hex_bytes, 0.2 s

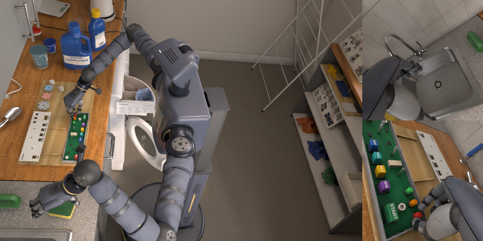R -363 1389 1174, -3 100 -3, -68 -4 -74, 7, tips 16 31 123, 15 62 126, 6 44 72, -10 41 64, -22 39 58. L -253 1029 496, 0 100 0, 99 0 17, 96, tips 15 12 123, 21 -106 124, 4 -106 125, -13 -107 122, -28 -104 102. Base. Camera 1431, 10 76 65, 99 -13 0

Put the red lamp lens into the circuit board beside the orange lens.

7FF7FC7B8800800800DC87F37EE80080180C802800800800800800800800800800800800800800800800000800800800800800800800800800800800800800800800800800800
